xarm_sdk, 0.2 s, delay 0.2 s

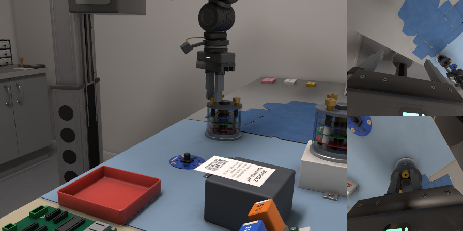R 461 -355 940, 0 0 -100, -66 75 0, 26. L 626 91 1248, 0 0 -100, 0 -100 0, 110. Base. Camera 515 -1281 1130, -17 95 -26, 98 18 1
right.set_servo_cartesian([460.9, -354.8, 939.5, -179.8, 0.0, -138.5])
right.set_gripper_position(199)
left.set_servo_cartesian([626.2, 90.5, 1248.4, 180.0, 0.1, 0.0])
left.set_gripper_position(850)
base.move(0.0, 0.0, 0.0)

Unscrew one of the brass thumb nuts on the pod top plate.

right.set_servo_cartesian([460.9, -354.2, 938.2, -179.9, 0.0, -188.7])
left.set_servo_cartesian([626.2, 90.5, 1248.3, 180.0, 0.1, 0.0])
